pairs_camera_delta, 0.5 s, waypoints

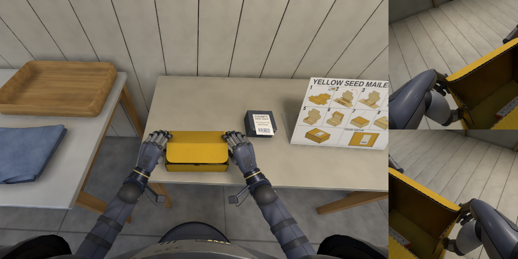R 122 51 657, -37 -41 83, -18 -84 -50, 42, tips 16 18 124, 21 76 126, 4 75 125, -12 76 122, -27 78 109. L -101 49 658, 39 -41 83, -20 84 51, 41, tips 16 -19 124, 21 -75 125, 4 -75 126, -12 -76 121, -27 -78 109. Base. Head 0 55. Camera 698, 0 -57 -82

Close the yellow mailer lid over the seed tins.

R: position x=+1 y=+11 z=+7 rotation rx=+2.9 ry=-0.9 rz=+0.8 grip=-1 thumb thumb_x=+1 thumb_y=+0 thumb_z=+0 index index_x=+0 index_y=-1 index_z=-1 middle middle_x=+0 middle_y=+0 middle_z=+0 ring ring_x=+0 ring_y=+0 ring_z=+0 little little_x=+0 little_y=+0 little_z=+0 | L: position x=-2 y=+10 z=+7 rotation rx=+3.0 ry=+1.0 rz=-1.3 grip=+1 thumb thumb_x=+2 thumb_y=+0 thumb_z=+0 index index_x=+0 index_y=+0 index_z=+0 middle middle_x=+0 middle_y=+0 middle_z=+0 ring ring_x=+0 ring_y=+0 ring_z=+0 little little_x=+0 little_y=+0 little_z=+0 | base forward=+0 left=+0 turn_left=+0.0
